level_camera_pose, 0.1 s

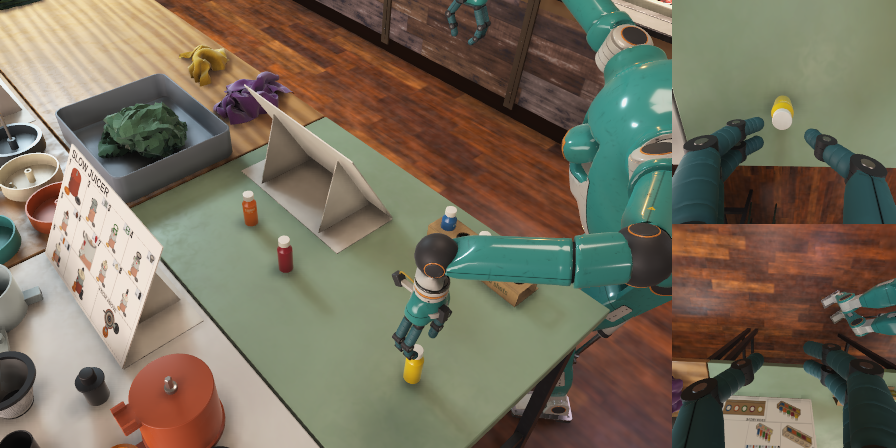R 350 721 1474, 1 100 0, 73 0 -68, 43, tips 0 -31 145, 12 29 146, -12 29 146. L 168 919 633, 0 100 0, 78 0 62, 44, tips 0 31 145, 12 -30 146, -12 -30 146. Base. Camera 1052, 0 70 72, 100 -1 0
R588680618501600500573500432043t500500500i500500500m500500500 L542730408500600500578500562044t500500500i500500500m500500500 B500500500

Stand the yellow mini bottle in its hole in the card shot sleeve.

R588680618501600500573500432044 L542731408500600500578500562042t500498500i500502500m500502500
